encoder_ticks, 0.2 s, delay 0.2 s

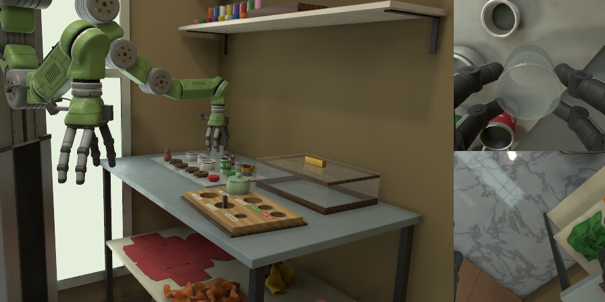R joints 36 -41 72 85 111 159 -15, 323 -372 210, 0 0 -100, 0 100 0, 126, tips 18 -74 147, 18 74 147, -18 74 147, -18 -74 147. L joints 49 25 21 46 143 112 -14, 424 594 86, 0 0 -100, 32 95 0, 42, tips 19 28 146, 18 -30 146, -18 -29 146, -18 28 146. Torso joints 842. Base. Camera 737 -1198 429, -15 97 -19, 99 16 3
2458,1586,2870,3014,3307,3854,1873,126,18,-74,147,18,74,147,-18,74,147,-18,-74,147,2607,2335,2282,2572,3680,3324,1886,42,19,28,146,18,-30,146,-18,-29,146,-18,28,146,842,0,0,2048

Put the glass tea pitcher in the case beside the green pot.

2458,1588,2870,3013,3307,3854,1872,126,18,-74,147,18,74,147,-18,74,147,-18,-74,147,2548,2228,2436,2660,3557,3536,1822,27,18,16,143,18,-13,141,-18,-13,142,-18,12,142,842,0,0,2048
